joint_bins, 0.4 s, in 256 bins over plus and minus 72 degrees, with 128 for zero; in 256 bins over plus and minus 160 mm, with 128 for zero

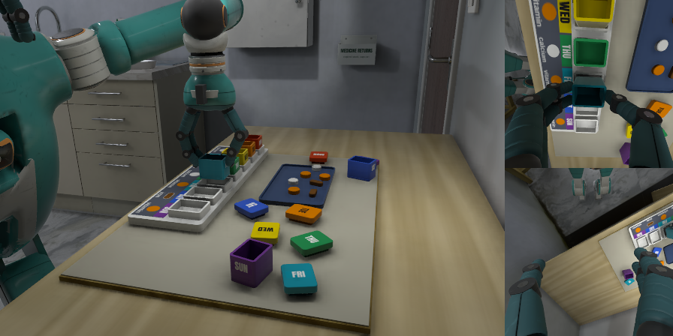R joints 153 54 -77 99 131 -101 -6, 370 -36 307, 0 0 -100, 0 100 0, 126, tips 0 -75 146, 12 74 147, -12 74 147. L joints 111 103 -75 131 -75 85 79, 382 313 82, 1 0 -100, 90 44 1, 41, tips 0 29 145, 12 -29 146, -12 -29 147. Torso joints 384. Base. Camera 923 -162 310, -65 69 -33, 73 68 -3

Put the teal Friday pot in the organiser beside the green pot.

128 128 128 128 128 128 128 255 128 128 128 128 128 128 128 128 128 128 128 128 129 128 127 128 54 128 128 128 128 128 128 128 128 128 128 128 128 128
